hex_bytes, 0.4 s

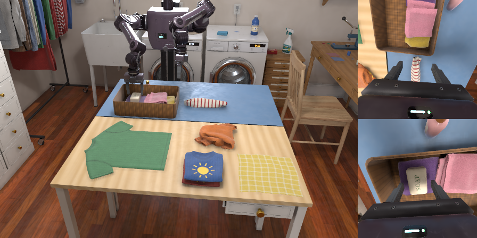R -261 794 1637, 0 100 0, 100 0 -10, 73. L 7 667 1628, -4 100 -5, 9 5 99, 77. Base. Camera 870, 0 51 86, 100 0 0

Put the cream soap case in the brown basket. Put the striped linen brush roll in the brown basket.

81380861D7FF7FA93856E8008008008008008004C2800800800
